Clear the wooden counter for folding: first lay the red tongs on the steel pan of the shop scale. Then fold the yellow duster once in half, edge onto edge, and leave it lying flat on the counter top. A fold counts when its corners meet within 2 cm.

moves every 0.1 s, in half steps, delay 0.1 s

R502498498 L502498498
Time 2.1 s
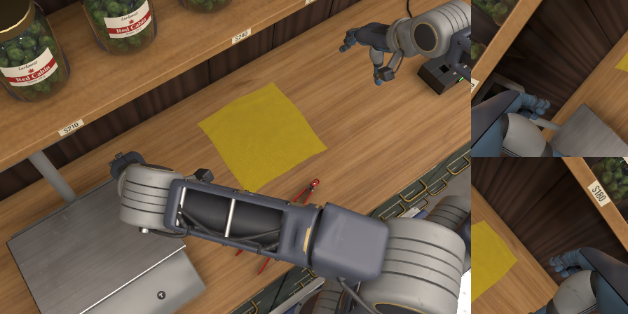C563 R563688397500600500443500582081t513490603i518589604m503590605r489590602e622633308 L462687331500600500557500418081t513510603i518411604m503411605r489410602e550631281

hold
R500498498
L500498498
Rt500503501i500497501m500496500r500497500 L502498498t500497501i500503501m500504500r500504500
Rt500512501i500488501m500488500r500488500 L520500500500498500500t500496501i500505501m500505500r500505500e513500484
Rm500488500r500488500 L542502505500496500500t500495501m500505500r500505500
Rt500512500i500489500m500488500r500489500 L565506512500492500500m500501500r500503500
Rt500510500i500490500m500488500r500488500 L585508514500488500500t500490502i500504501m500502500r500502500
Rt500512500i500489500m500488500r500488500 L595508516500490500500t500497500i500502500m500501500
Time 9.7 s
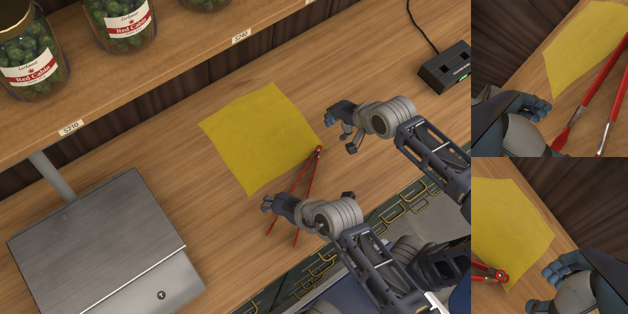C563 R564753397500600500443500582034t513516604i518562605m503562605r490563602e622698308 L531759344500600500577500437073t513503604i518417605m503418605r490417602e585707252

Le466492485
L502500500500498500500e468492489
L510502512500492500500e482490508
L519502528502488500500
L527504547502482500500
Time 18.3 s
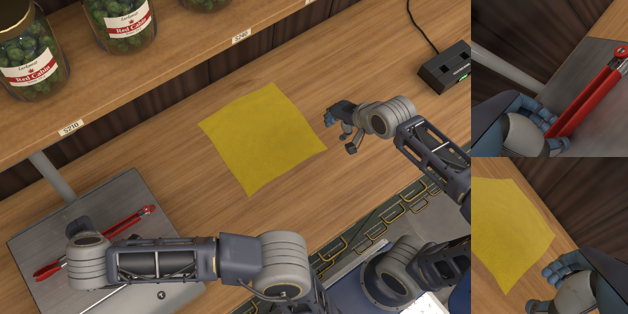C563 R563753397500600500443500582034t513516604i518562605m503562605r490563602e622698308 L428743323500600500558500418018t512478605i517448605m502447604r490447601e521703300

Lt501522499i500478499m501475500r501480501
Lt501516498i500491500m502484500r501483499
Lt500501500i500499500m501500500r500496500
Lt499494501i501503501m501505501r499502500
Lm500505500r499505500
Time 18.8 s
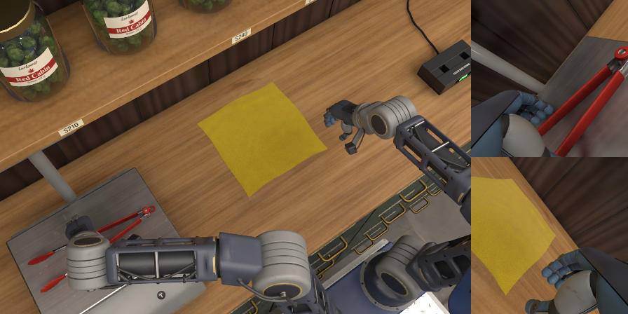C563 R563753397500600500443500582034t513516604i518562605m503562605r490563602e622698308 L428743323500600500558500418067t513502603i517425605m503421604r490421602e521703300

Lm500503500
hold
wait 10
L500496498
L500486498
L502472498
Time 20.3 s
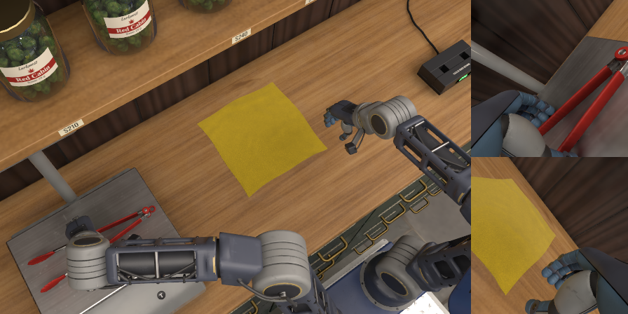C563 R563753397500600500443500582034t513516604i518562605m503562605r490563602e622698308 L427743323500600500558500418057t512496604i518427606m503426605r489426602e521703300

L504452499
L509440504
L531450527
L555466550
L569480561
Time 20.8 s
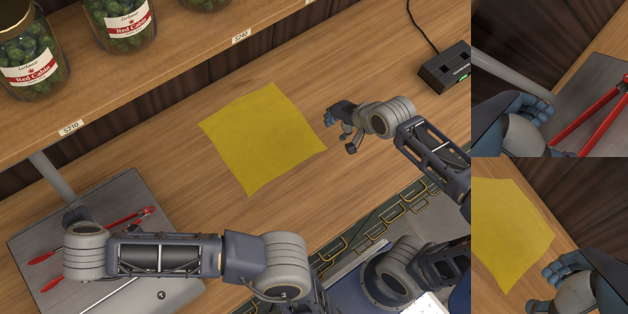C563 R563753397500600500443500582034t513516604i518562605m503562605r490563602e622698308 L430732326500600500558500418057t512496604i518427606m503426605r489426602e522702300

L572492564
L574498567500502500500
L574498567
L572498564
L572498564
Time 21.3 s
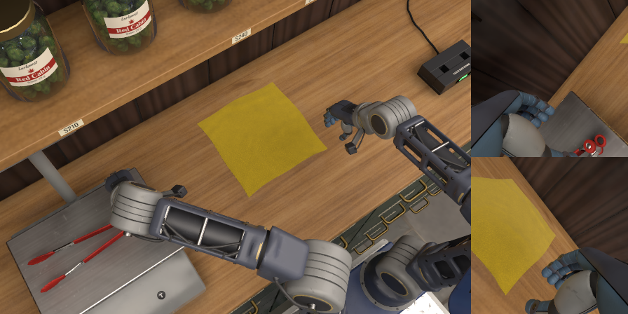C563 R563753397500600500443500582034t513516604i518562605m503562605r490563602e622698308 L450730344500600500557500418057t512496604i518427606m503426605r489426602e537697294

L572500566
R500500500 L572506566
R490502510 L572514564
R477502520 L571522562
R467506530 L567534561500502500500
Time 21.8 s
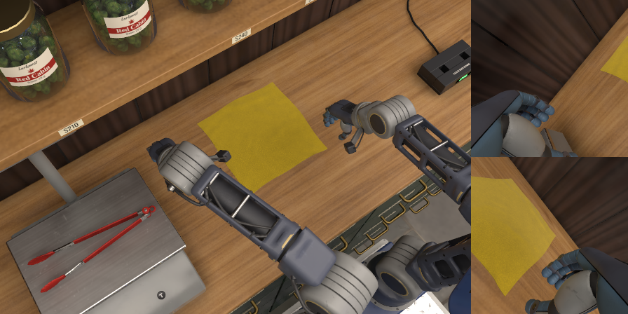C563 R562753398500600500443500582034t513516604i518562605m503562605r490563602e621697309 L470731363500600500557500418057t512496604i518427606m503426605r489426602e544696288

R459508538 L563544558
R454510542500502500500 L562550556
R454510542 L560552554
R456512542502502500500 L557556551
R459516540 L554560546
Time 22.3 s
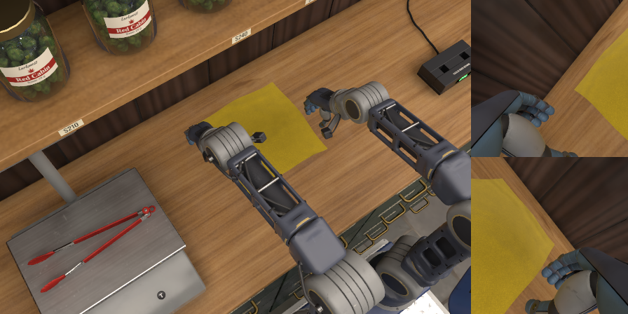C563 R551756408500600499444501583034t513516604i518562605m503562605r490563602e610696320 L487744379500600500557500418057t512496604i518427606m503426605r489426602e546696289

R462518533 L543560538
R470518526 L531556527
R480516518 L521544517
R487512512 L512532509
R495506505 L507516504
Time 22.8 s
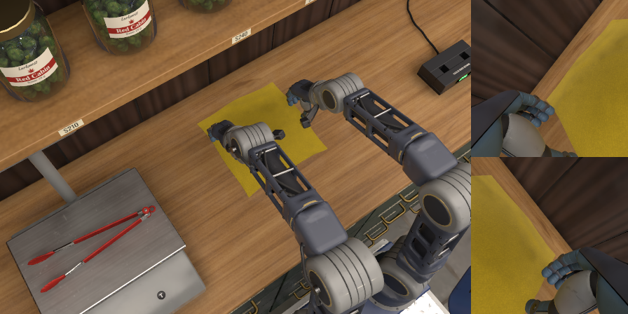C563 R542761417500600500444500583034t513516604i518562605m503562605r490563602e600696330 L498760389500600500556500417057t512496604i518427606m503426605r489426602e546697295

hold
hold
hold
R500502498 L498502498t501488500i500510500m500511501r500511500
R500508498 L498506498
R500510498 L500508498t500496500i500501500m500501500r500505500
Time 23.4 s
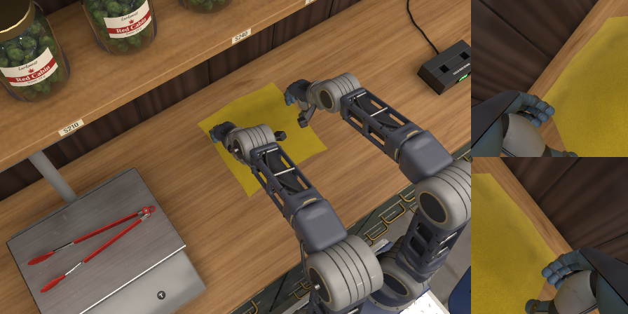C563 R541762418500600500444500583034t513516604i518562605m503562605r490563602e599697331 L498762390500600500556500417051t512493605i518429606m503429605r489428602e546697296

R500508498 L500510498t501485498i499507499m500504499r500503500
R500510498 L500510498t500498499i500505499m500503499
R502510498 L500510498t501488498i500511498m500507499
R502508500 L500510500t499504500i500499500m500501500
R500508500 L502508500t499505501
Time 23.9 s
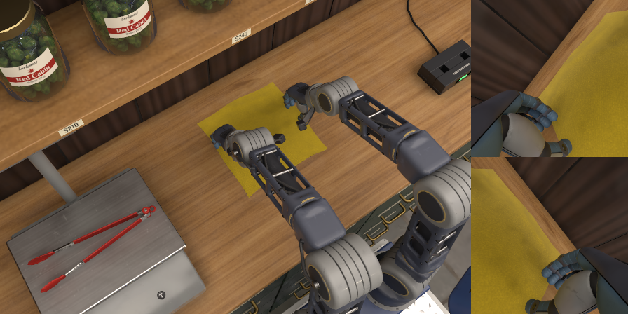C563 R541766418500600500444500583034t513516604i518562605m503562605r490563602e598697331 L498765390500600500556500417028t513479604i518441605m503438605r489437602e546697297

R500510498 L502508498t499506501
R500508498 L500510498
R502508498 L500510498
R502510498 L500510498
R500512498 L500510498
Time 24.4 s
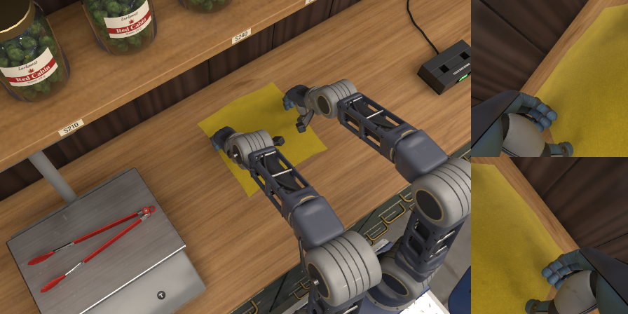C563 R541768418500600500444500583034t513516604i518562605m503562605r490563602e597697332 L498769390500600500556500417033t512483604i518438605m503438605r489437602e546697298

R500512498 L500512498
R500510498 L502510498
R500506498 L502506498
hold
Rm500501500
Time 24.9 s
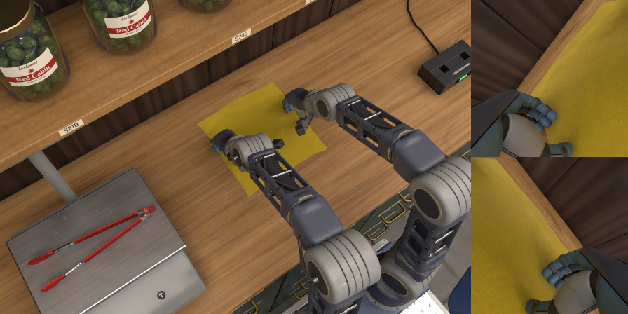C563 R541771418500600500444500583034t513516604i518562605m503563605r490563602e597697333 L498771390500600500557500417033t512484604i517438605m503438605r489437602e546697299

hold
Lt501501500
R502502498t500505500i500495500m500495500r500495500 Lt501495500i500504500m500504500r500505500
hold
Rt500505500i500495500m500495500r500494500 L502504498i500504500m500504500r500505500
Rt500505500i500495500m500495500r500494500 Lt500496500i500504500m500504500r500505500
R500504498t500505500i500495500m500495500r500494500 Lt500496500i500504500m500504500r500504500
Rt500505500i500495500m500495500r500494500 Lt500496500i500504500m500504500r500505500
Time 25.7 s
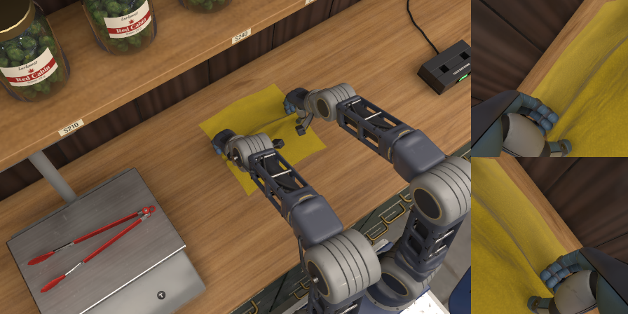C563 R541771418500600500444500583022t513521605i518556605m503556605r490555602e597697333 L498771390500600500556500417024t512480604i517443605m503443605r489444602e546697299

Rt500505500i500494500m500495500r500494500 Lt500496500i500504500m500504500r500505500
Rt500505500i500494500m500495500r500494500 Lt500495500i500504500m500504500r500505500
Rt500506500i500494500m500495500r500494500 Li500505500m500504500r500505500
Rt500506500i500494500m500495500r500494500 Lt500495500i500505500m500504500r500505500
Rt500506500i500494500m500495500r500494500 Lt500494500i500505500m500504500r500505500
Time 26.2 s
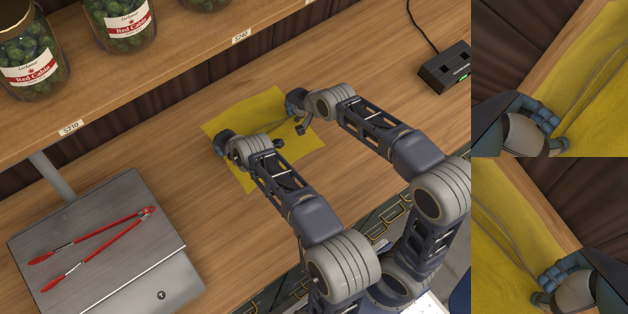C563 R541771418500600500444500583008t512527605i518548606m503548605r490546603e597697333 L498771390500600500556500417014t512476605i517449605m503449605r489451602e546697299

R503502496t500507499i500493499m500495500r500494499 Lt500494500i500505500m500504500r500505500
Rt500507499i500493498m500495500r500495499 Lt500493499i500505500m500504500r500505500
R500504498t500507500i500494498m500494500 Lt501493500i500506500m500504501r500505500
Rt500503499i500497499m500498499 Lt501493499i500506499m500504500r500505500
Rt502517494i498490496m500495497 Lt500494500i500507498m500505500
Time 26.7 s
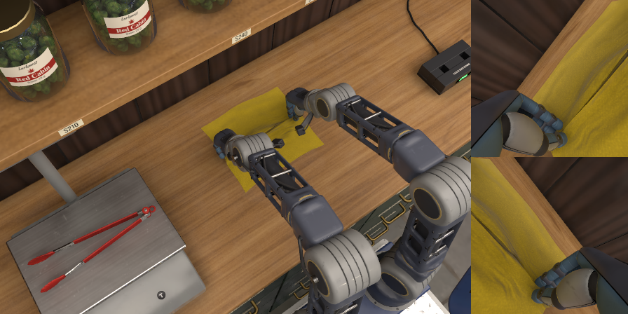C563 R540771418500600501444499583000t512531606i518543606m503542606r489538602e597697333 L498771390500600500557501417001t513469605i518455606m503455605r489459602e546697299

R503504496t504530486i497482492m501491495 L501504496t500496500i500506498m500505500
Rt505538479i497478488m501488494 Lt500498499i500502499m500506499
L501506496t501483494i499510496m501505497
Lt503471487i498516493m501508495
Lt505463479i497522489m501510493
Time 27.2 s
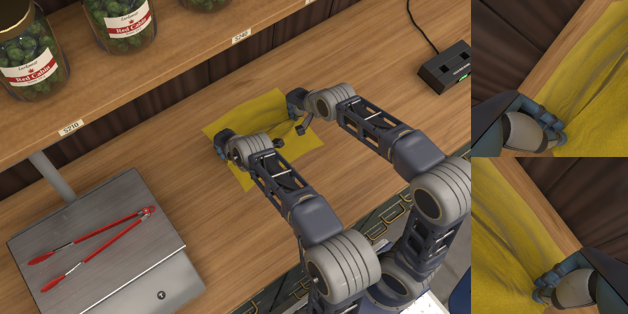C563 R541771418500600500444500583000t512531606i518542605m505542606r489538602e597697333 L498771390500600501556501417000t513468605i519457606m503458606r489462602e546697299

L501504496
R502504498 Lt505464480
Lm500511494
hold
hold
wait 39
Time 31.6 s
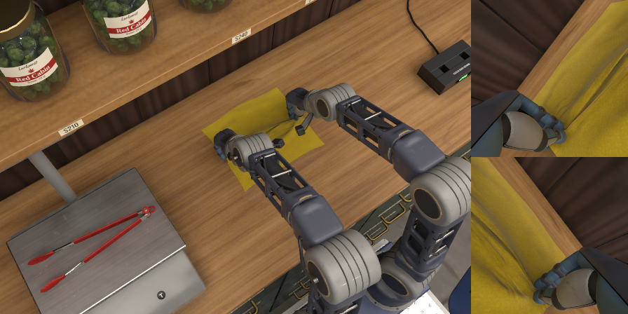C563 R540771418500600501444500583000t510531605i518539604m505543606r489538602e597697333 L498771390500600500556501417000t513467605i518457606m504458606r489462602e546697299

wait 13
R505492497498500500500 L501492494498500500500
R508478493496500497500 L504478491496500497500
R509458488495500497500 L507458487495500497500
R512442484493500496500 L510442482493502494500
R517434477493500494500 L516438475491502494500
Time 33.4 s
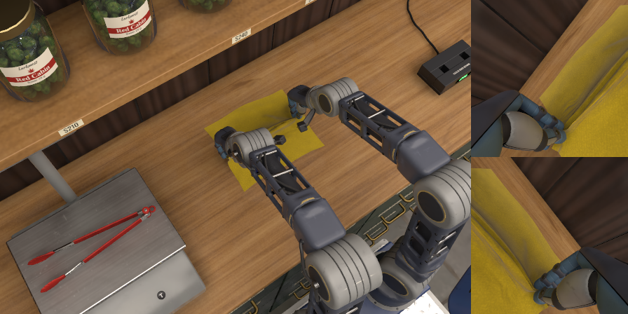C563 R542765416502600497444504583000t510531605i518539604m505543607r489538602e598697331 L499765388502600497556496417000t513467605i518457606m504459606r489462602e546697297

R523434470491500494500 L521436470491500494500
R527438461489500494500 L526438463491500494500
R530446455489500492500 L530444455489500494500
R535452452489500492500 L533454450488500491500
R538458447488500491500 L536460446488500491500
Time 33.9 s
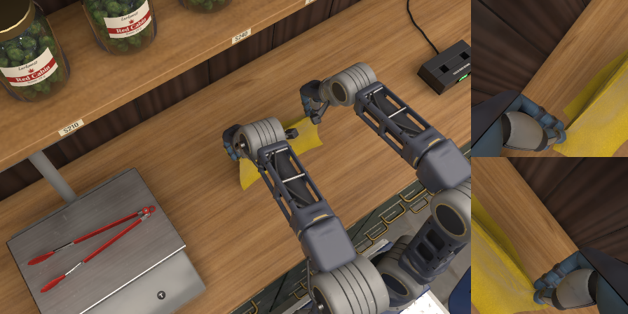C563 R549749406508599488445515582000t510531605i518539604m505543607r489538602e605696325 L506749378508599488555485418000t513467605i518457606m504459606r489462602e548696288

R539466443488500491500 L537464442489500494500
R539470443489500494500 L537470442489500494500
R535474448491500494500 L535476448491502494500
R529478457493500494500 L530478455493502494500
R523484468495500497500 L522482466495500497500
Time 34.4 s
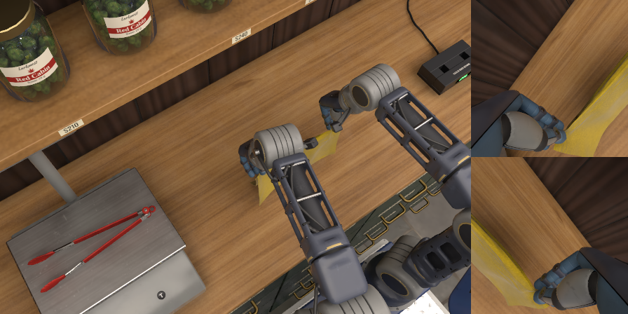C563 R559740392515597478446526580000t510531605i518539604m505543607r489538602e613696316 L516740363514597478553474420000t513467605i518457606m504459606r489462602e549696276

R517488477496500497500 L515488477495500497500
R509494486 L509494488
hold
hold
hold
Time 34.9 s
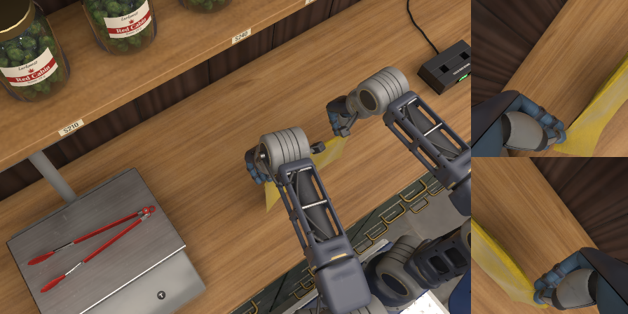C563 R561738387516596476447529580000t510531605i518539604m505543607r489538602e616696313 L519738359516596476553471420000t513467605i518457606m504459606r489462602e549696272

hold
hold
hold
hold
hold
